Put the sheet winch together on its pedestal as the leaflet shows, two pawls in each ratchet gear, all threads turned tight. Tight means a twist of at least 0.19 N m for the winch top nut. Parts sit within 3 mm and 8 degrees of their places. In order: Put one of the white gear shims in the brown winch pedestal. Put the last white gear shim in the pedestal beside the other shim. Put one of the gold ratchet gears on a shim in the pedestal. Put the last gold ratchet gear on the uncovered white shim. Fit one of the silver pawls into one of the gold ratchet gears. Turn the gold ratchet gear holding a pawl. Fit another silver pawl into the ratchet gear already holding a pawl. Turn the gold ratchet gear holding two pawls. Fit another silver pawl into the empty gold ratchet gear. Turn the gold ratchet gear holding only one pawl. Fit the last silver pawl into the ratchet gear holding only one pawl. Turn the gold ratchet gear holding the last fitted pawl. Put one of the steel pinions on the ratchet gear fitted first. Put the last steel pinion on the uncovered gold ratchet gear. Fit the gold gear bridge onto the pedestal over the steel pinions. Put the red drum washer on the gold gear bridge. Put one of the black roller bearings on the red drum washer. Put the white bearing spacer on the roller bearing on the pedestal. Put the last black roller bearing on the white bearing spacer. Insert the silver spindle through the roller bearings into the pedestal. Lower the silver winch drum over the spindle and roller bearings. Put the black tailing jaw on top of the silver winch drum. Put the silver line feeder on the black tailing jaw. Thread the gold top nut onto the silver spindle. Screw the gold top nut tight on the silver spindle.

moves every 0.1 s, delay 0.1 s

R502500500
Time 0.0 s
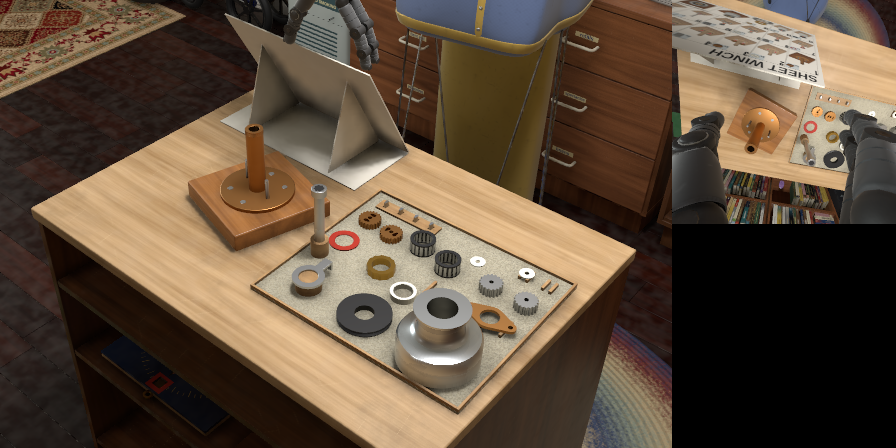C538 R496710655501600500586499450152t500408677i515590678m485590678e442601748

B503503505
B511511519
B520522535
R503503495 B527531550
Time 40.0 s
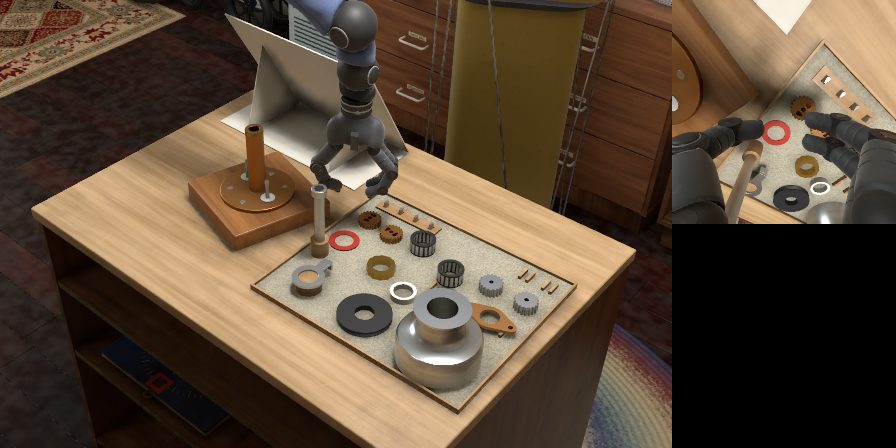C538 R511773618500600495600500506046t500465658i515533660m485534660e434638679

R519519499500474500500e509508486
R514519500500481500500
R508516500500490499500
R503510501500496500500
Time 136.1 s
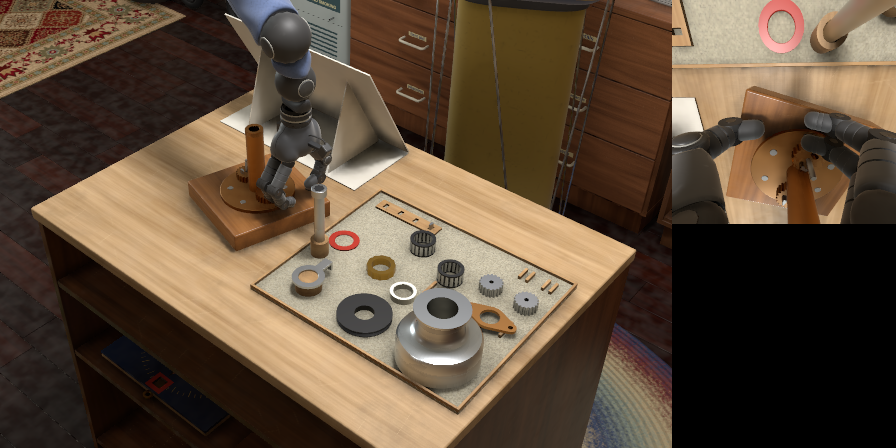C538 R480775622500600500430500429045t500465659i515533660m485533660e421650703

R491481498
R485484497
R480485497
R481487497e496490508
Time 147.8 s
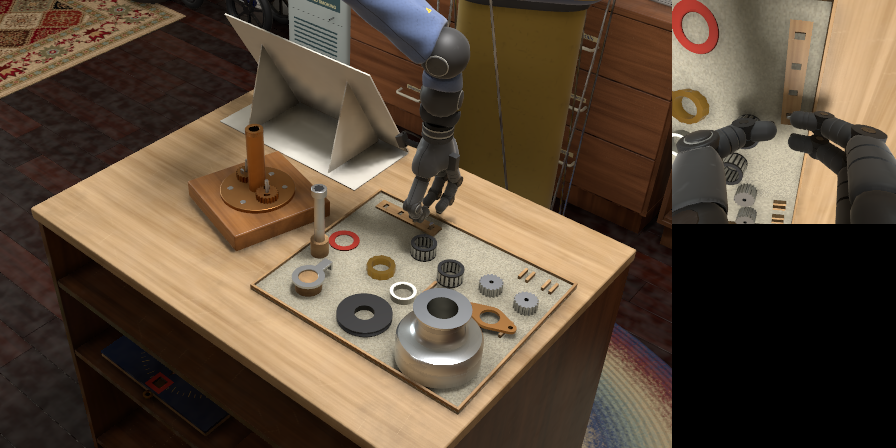C538 R546779612498600499555502583013t500481658i515516660m485516660e465633646

R502505504500494500500e492516505
R501505503m500501501
hold
hold
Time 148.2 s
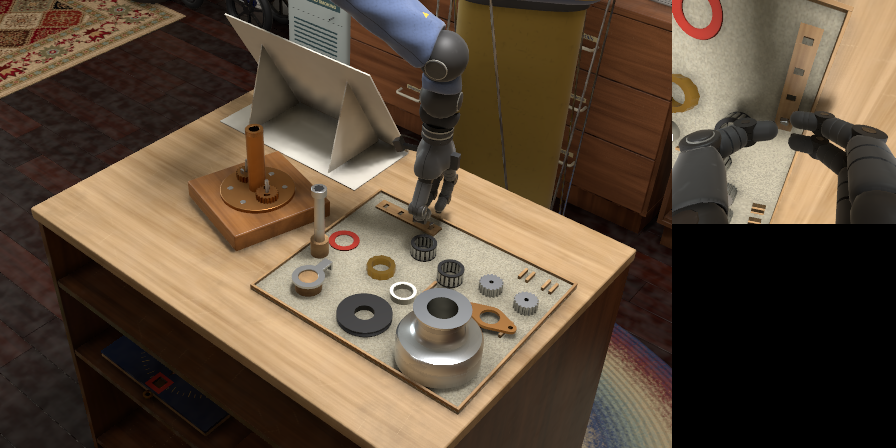C538 R546781614498600498547502588013t500481658i515516660m485517660e463637647

hold
hold
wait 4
R501504501
R500508501
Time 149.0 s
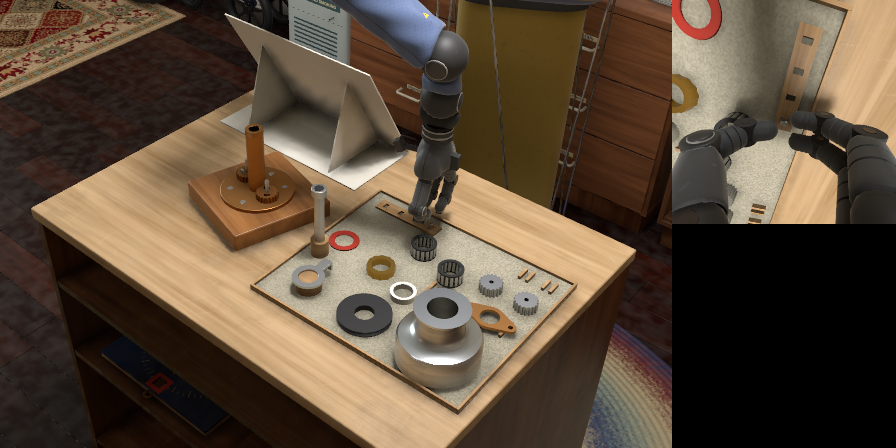C538 R546781613498600498548502588013t500481658i515517660m485517660e463638647

R500512501
R500514501
R501513501
R501509500
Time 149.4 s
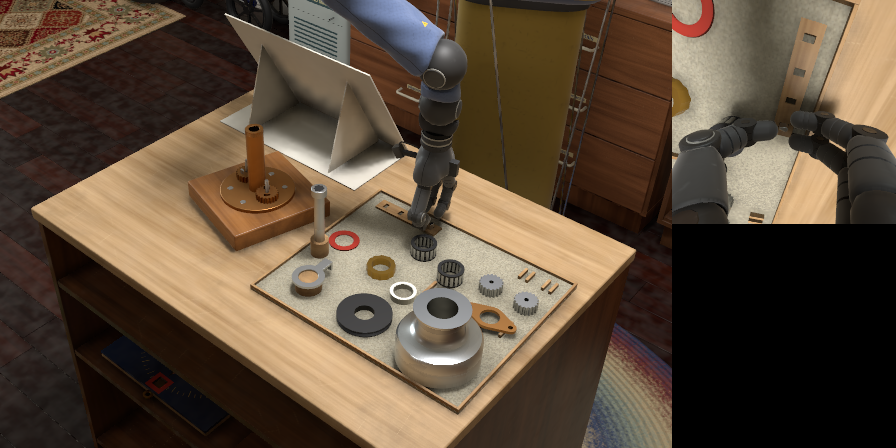C538 R546786614498600499548502588013t500481658i515517660m485517660e464642646

R501505501
R501503501
hold
R501501501
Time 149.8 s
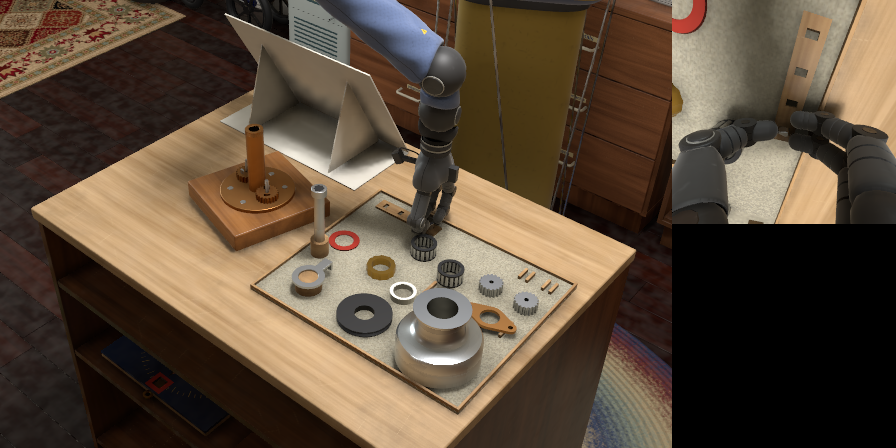C538 R546788614498600498548502588013t500481658i515517660m485517660e464643646

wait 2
Rt500505500i500496501m500496500
Rt500502499i500499500m500499499
Rt500503499i500498499m500497499
Rt500499500i500499500m500499500
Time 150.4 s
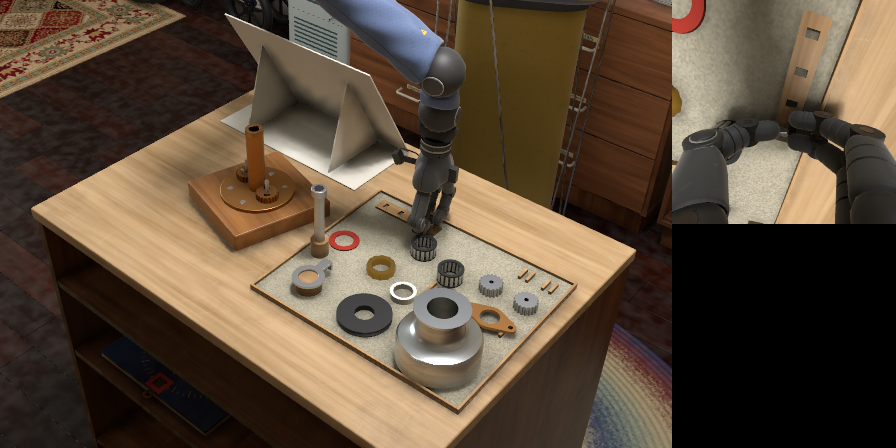C538 R546789614498600498548502588008t500484658i515514659m485514660e464643646

Rt500501500i500498500m500498500
Rt500502499i500498499m500498499
Rt500500501i500499500m500499500
Rt500501500i500499500m500499500
Rt500502499m500498499
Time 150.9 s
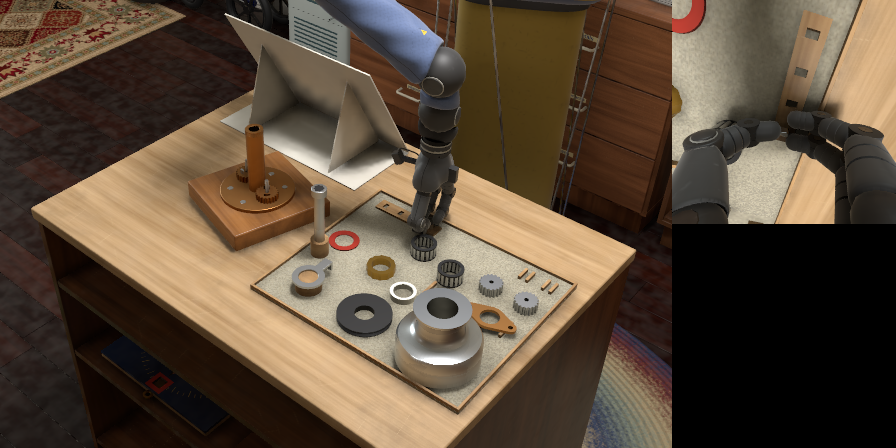C538 R546789614498600498548502588006t500485658i515513659m485513660e464643646

Ri500498499
Rm500498499
Rt500502499
Rm500497499
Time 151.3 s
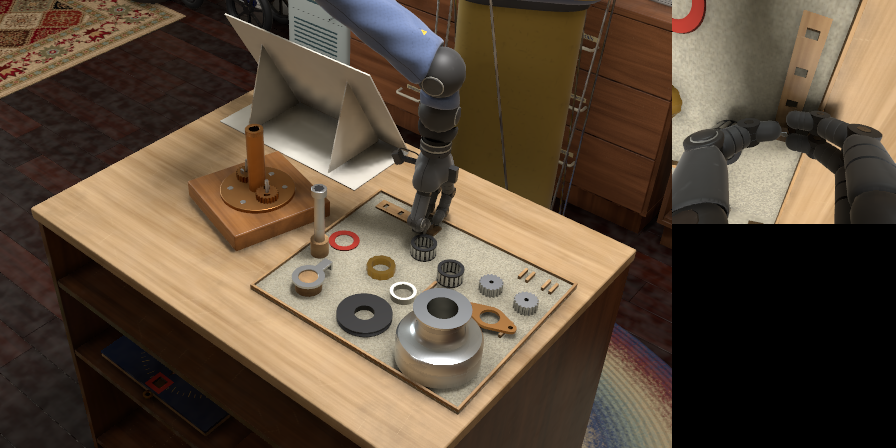C538 R546789614498600498548502588005t500485658i515511659m485513660e464643646

hold
hold
hold
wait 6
R501499501
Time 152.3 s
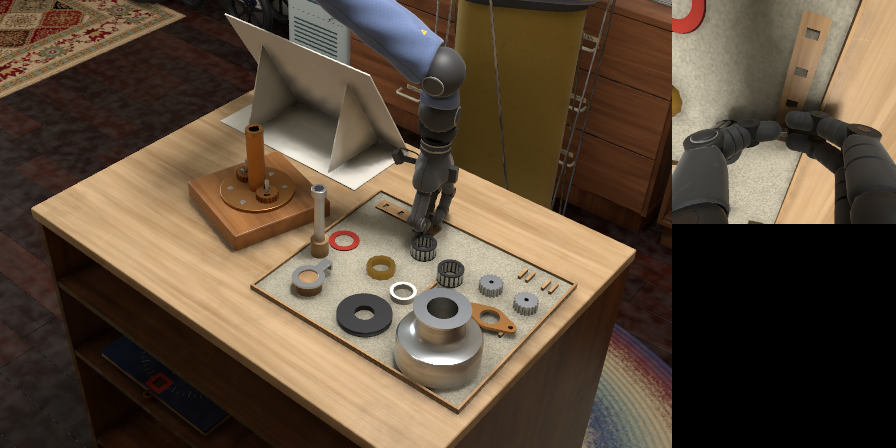C538 R546789614498600498548502588004t500485658i515511659m485513660e464643646

R501498501
R501497501
R501496501
R501494500
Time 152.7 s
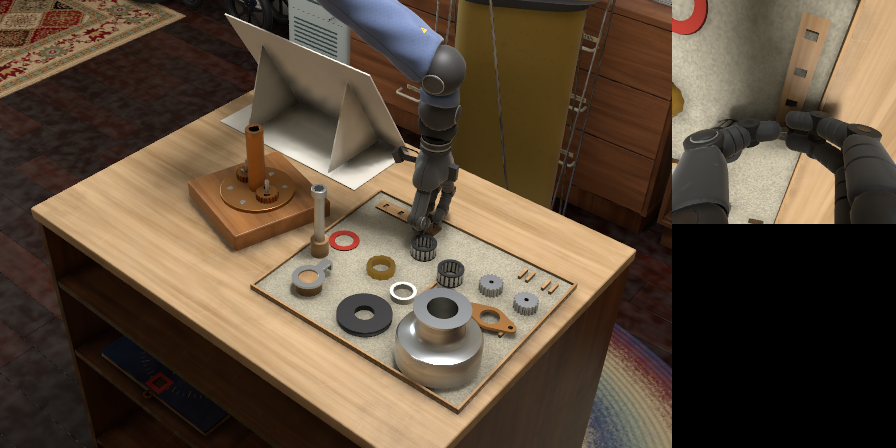C538 R546787614498600498548502588004t500485658i515511659m485513660e464642647

R501493500
R501492500
R501492500
R501494500
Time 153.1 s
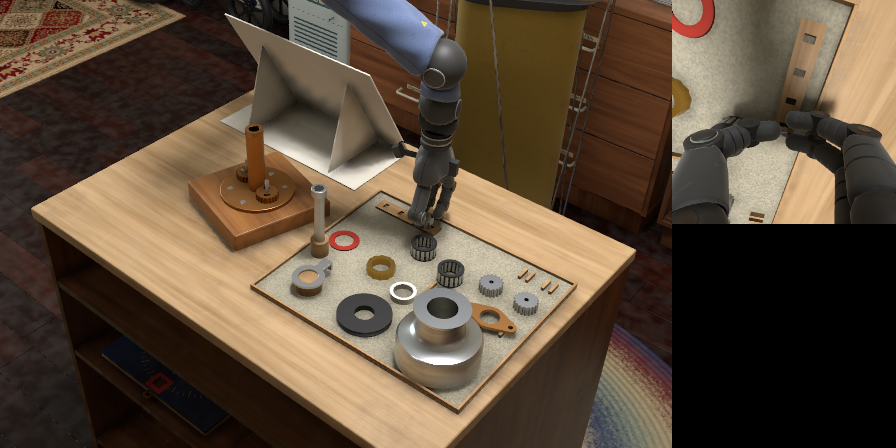C538 R546784614498600498548502588004t500485658i515511659m485513660e463640647

R501497501
hold
hold
R495499498500495500500
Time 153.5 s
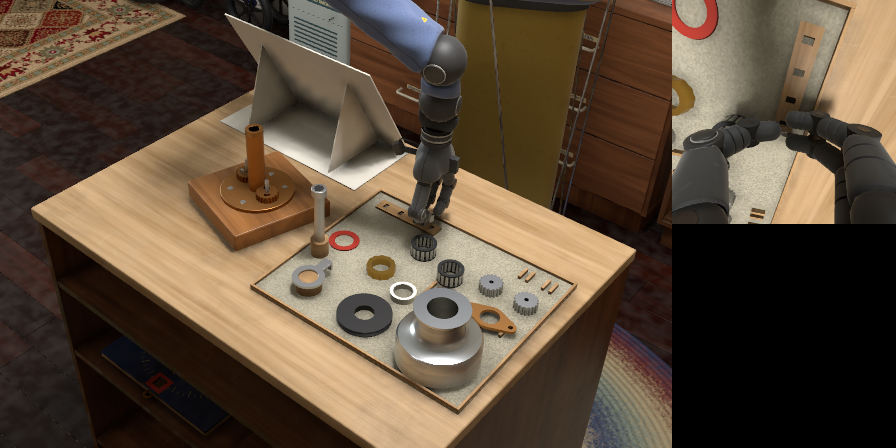C538 R546783614498600498548502588004t500485658i515511659m485513660e463639647

R488497496500489500500
R478494493501482500500
R471492491501475500500e480492517
R465491490500470500500e474497523
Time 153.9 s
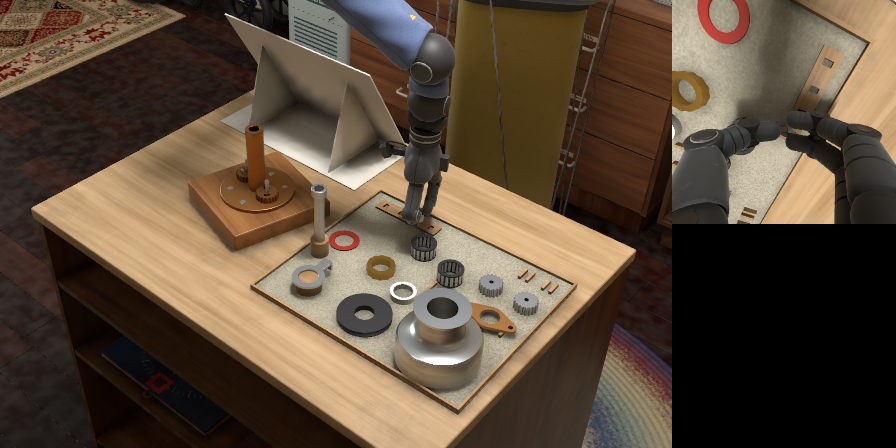C538 R537781611499600499524501597004t500485658i515511659m485513660e457636652

R461490492500468500500
R461489493500468500500
R463490494500468500500e475497526
R462491496501467500500e475499527
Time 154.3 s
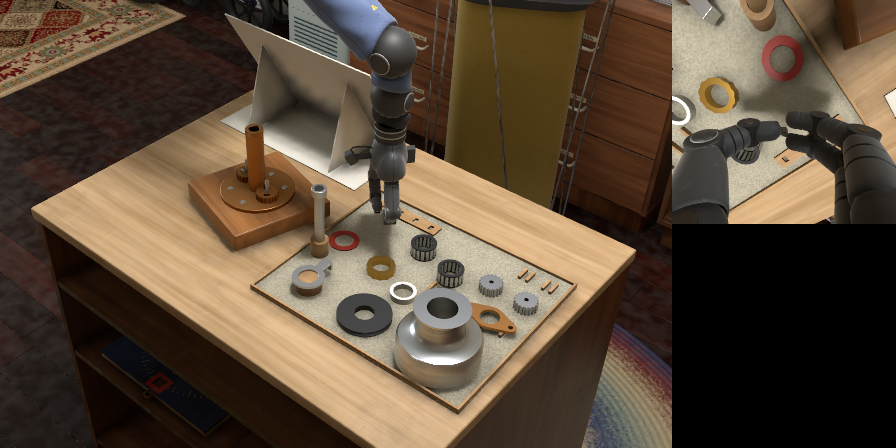C538 R520776607500600498476502597004t500485658i515511659m485513660e447633662

R461491499501467500500
R462490501500467501500e481495524
R463489502500467501500m500496498e479501527
R462491505501467501500e481495525
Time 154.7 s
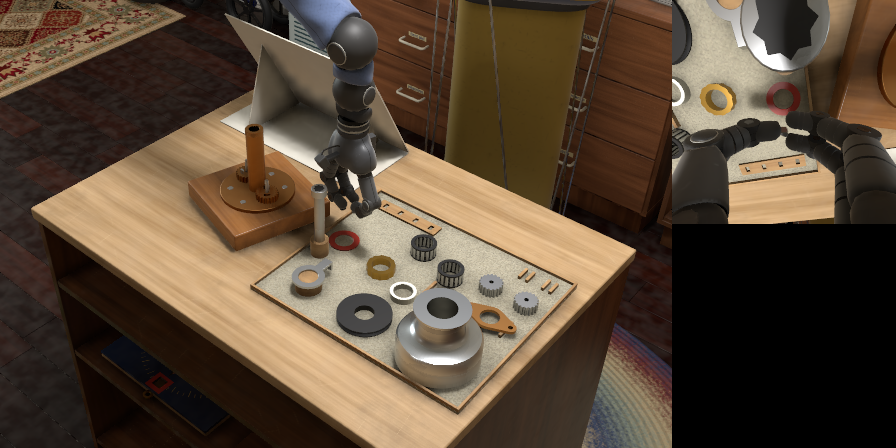C538 R503772607500600499433501574004t500485658i515511659m485513660e437632674

R463490506501468500500e483490525
R464492509501468500500e480500530
R463492511501467501500e480503531
R462489512500467501500e483493529
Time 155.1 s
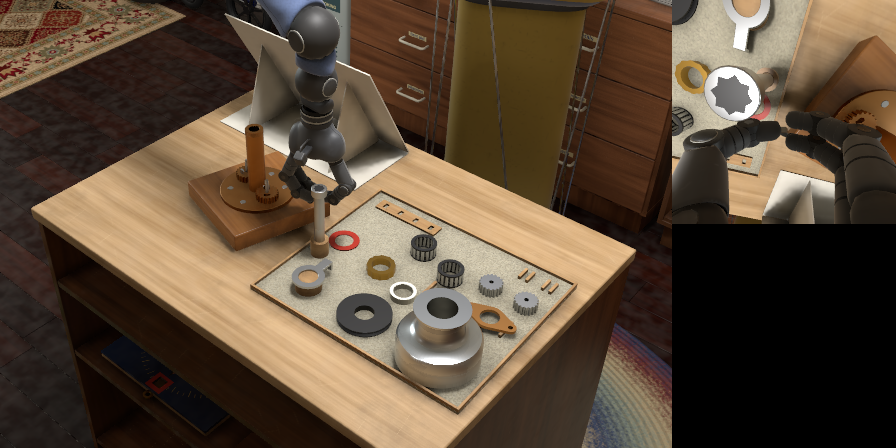C538 R486768610501600500406501534004t500485658i515511659m485513660e429630686

R464491515500467501500e485489528
R465492516501468500500e487489526
R467494517501470500500e487492527
R474500514500476501500e489503523
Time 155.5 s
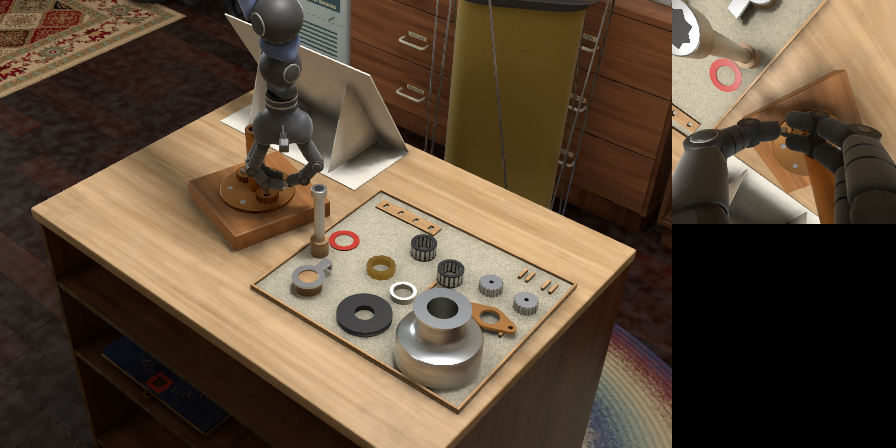C538 R471764616501600500401501487004t500485658i515511659m485513660e423626698

R481507512501482501500e490513519
R490509506501490501500
R497509502
hold
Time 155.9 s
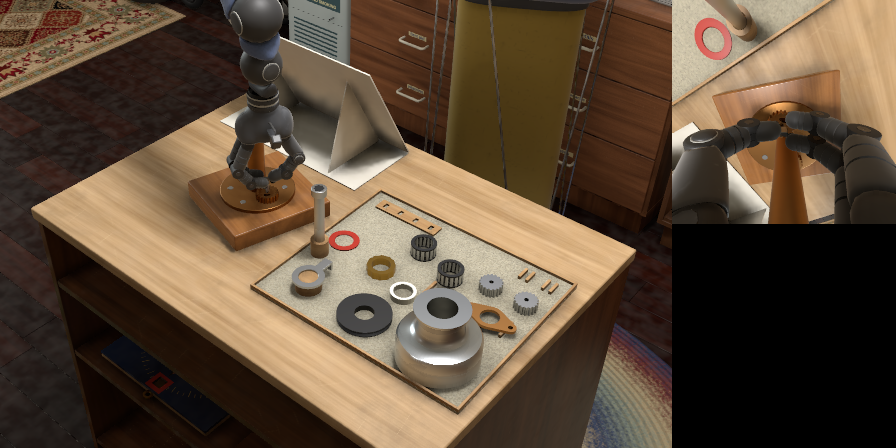C538 R465768619500600500405500470004t500485658i515511659m485513660e421630702

hold
hold
R501500501
hold
hold
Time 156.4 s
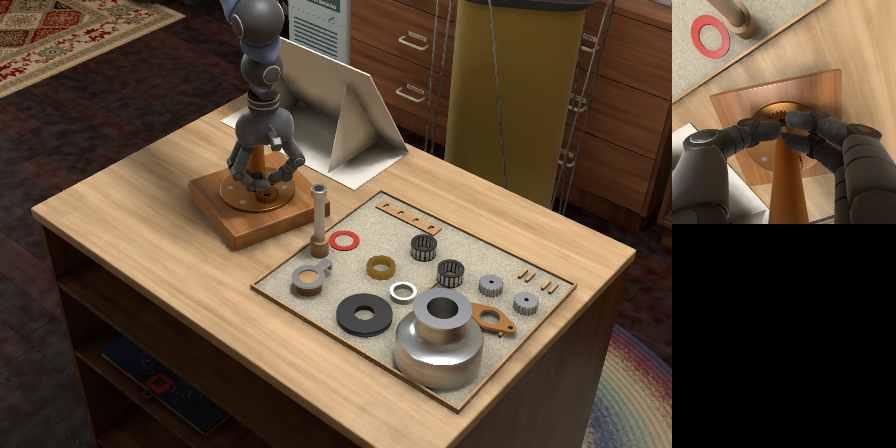C538 R465768620500600500405500470004t500485658i515511659m485513660e421630702

hold
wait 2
R502502500e499505502
R502505500500499500500
R502508501
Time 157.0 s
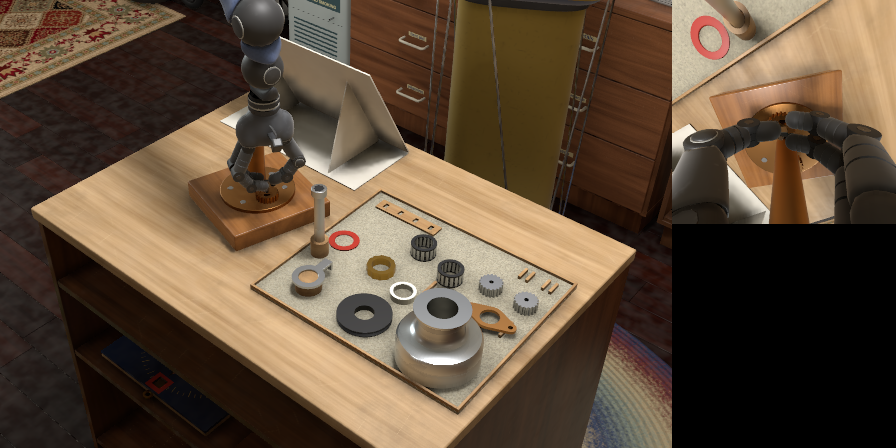C538 R465769619500600500405500470004t500485658i515511659m485513660e421631702

R502507500
R502508501
R502506500
R501505501
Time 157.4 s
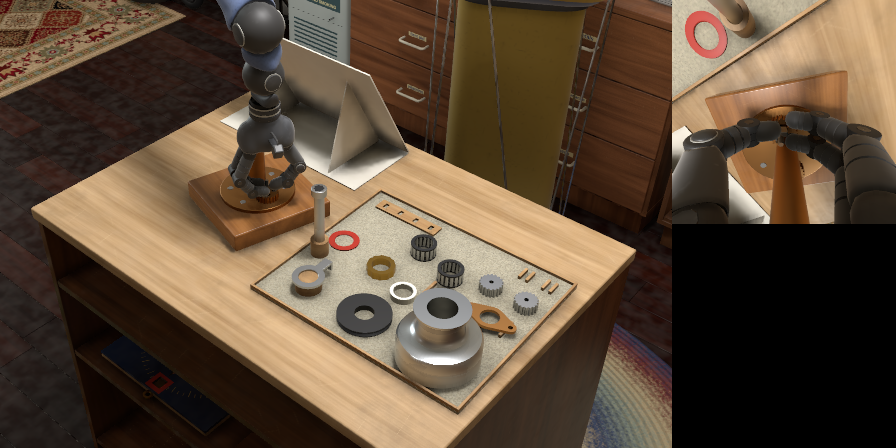C538 R466772619500600501405500469004t500485658i515511659m485513660e421633701

R501503501
hold
R501501501
hold
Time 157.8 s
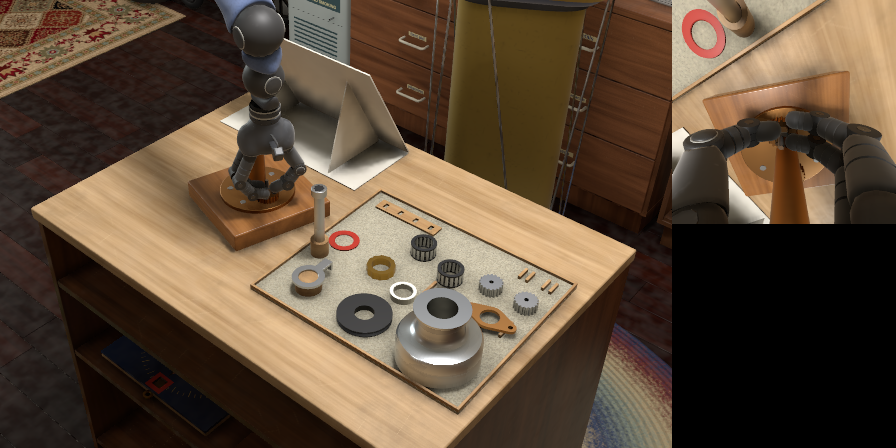C538 R466773619500600500405500469004t500485658i515511659m485513660e422633701

hold
R501500501
hold
R501501501
R502501501
hold
R501500500
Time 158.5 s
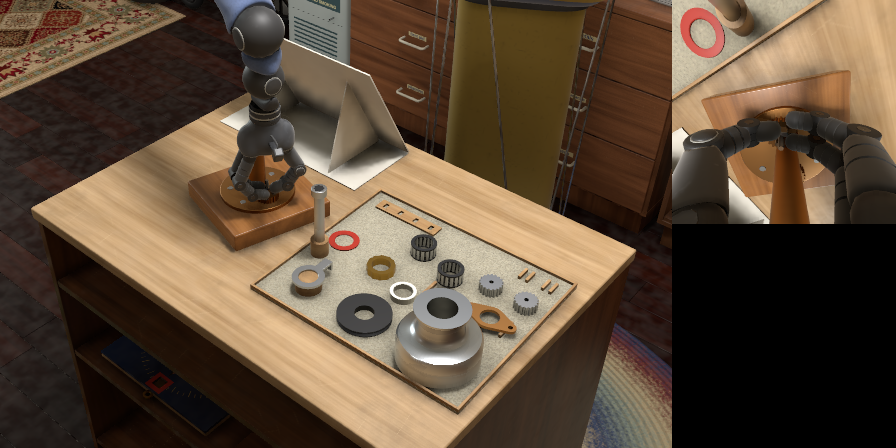C538 R466774619500600501405500469004t500485658i515511659m485513660e422633700

hold
R501501501
hold
R501501501
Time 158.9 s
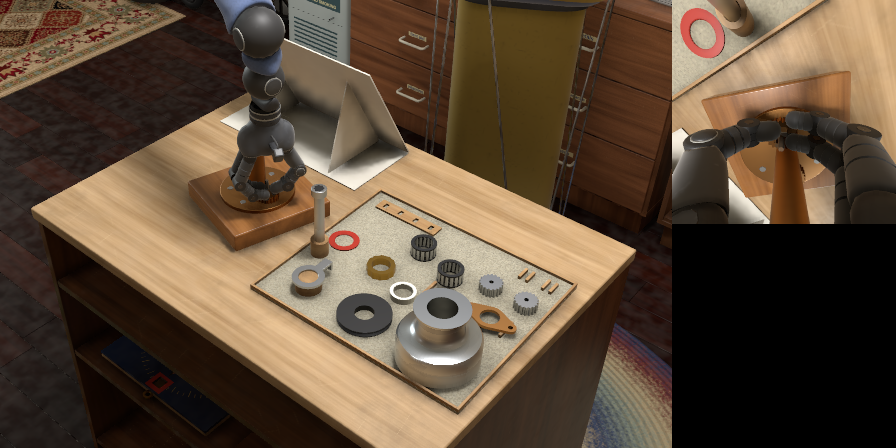C538 R466774619500600501405500469004t500485658i515511659m485513660e422634700

hold
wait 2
R501501501
R501502501
R501502501t500502500
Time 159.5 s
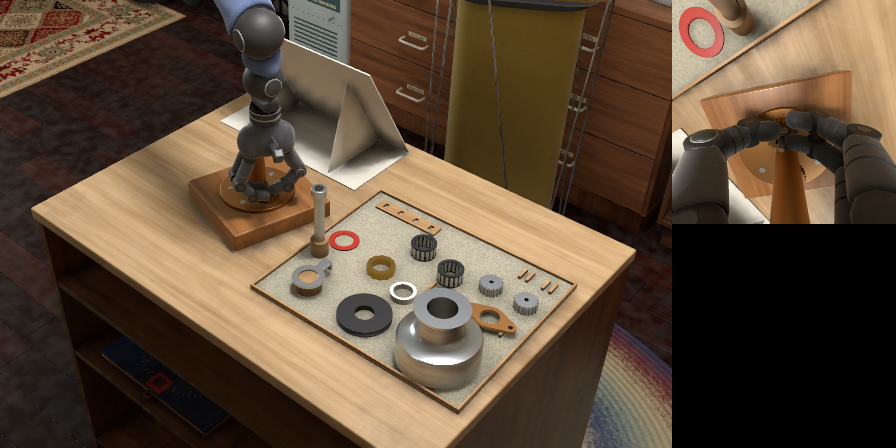C538 R466775619500600501405500469004t500485658i515511659m485513660e422634700

R501502500
hold
hold
hold
